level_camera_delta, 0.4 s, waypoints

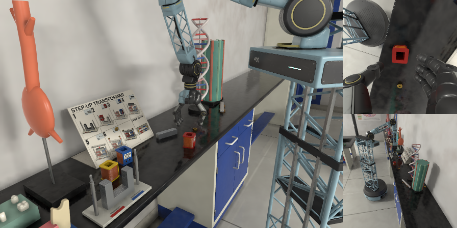R 87 458 1153, 0 100 0, -96 0 29, 83, tips 0 -55 176, 30 52 178, 0 52 178, -30 52 178. Base. Camera 594, -1 34 94, 100 2 0

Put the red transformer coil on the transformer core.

R496585490500502501501t500500500i500500500m500500500r500500500 B500500500
